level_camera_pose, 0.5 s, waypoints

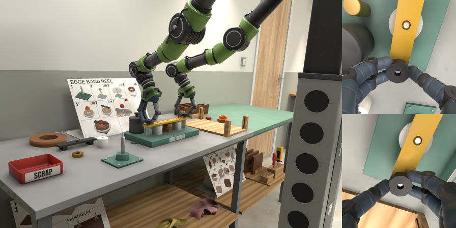R 87 274 1411, -1 100 0, -97 -1 24, 20, tips 0 -18 144, 12 19 146, -12 18 145. L -85 273 1215, -2 100 0, 81 1 -59, 20, tips 0 19 144, 12 -17 145, -12 -19 146. Base. Camera 380, 1 19 98, 100 -5 0
R522568603499600500403499524020t500500500i500500500m500500500 L479568554498600500581501441020t500500500i500500500m500500500 B500500500

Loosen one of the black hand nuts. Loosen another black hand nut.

R522568603500600500458500409005t500530484i500474489m500478491 L478568554500600500573500568005t500469483i500522490m500525489
